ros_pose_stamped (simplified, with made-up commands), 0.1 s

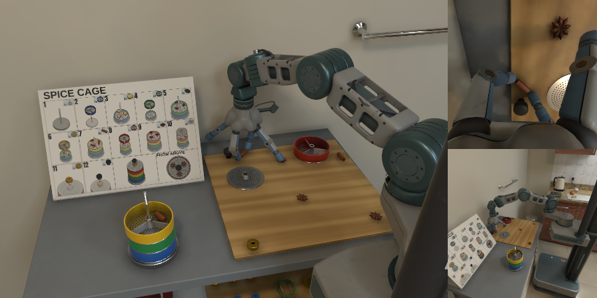R 697 191 28, 0 0 -100, -75 66 0, 42, tips 0 -31 157, 124 0 138, 0 30 157, -124 0 138. Base. Camera -318 449 744, 81 -16 -56, -20 -98 -1
pose: {position: {x: 0.6967, y: 0.1905, z: 0.0280}, orientation: {x: 0.412, y: -0.911, z: 0.001, w: 0.003}}
gripper: {position: 0.0419}
thumb: {thumb_x: 0.0000, thumb_y: -0.0306, thumb_z: 0.1573}
index: {index_x: 0.1238, index_y: 0.0000, index_z: 0.1382}
middle: {middle_x: 0.0000, middle_y: 0.0303, middle_z: 0.1573}
ring: {ring_x: -0.1239, ring_y: 0.0000, ring_z: 0.1381}
base: {forward: 0.0000, left: 0.0000, turn_left: 0.000}

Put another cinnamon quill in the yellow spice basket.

pose: {position: {x: 0.6962, y: 0.1901, z: 0.0288}, orientation: {x: 0.412, y: -0.911, z: 0.001, w: 0.002}}
gripper: {position: 0.0416}
thumb: {thumb_x: 0.0000, thumb_y: -0.0310, thumb_z: 0.1573}
index: {index_x: 0.1232, index_y: 0.0000, index_z: 0.1388}
middle: {middle_x: 0.0000, middle_y: 0.0300, middle_z: 0.1572}
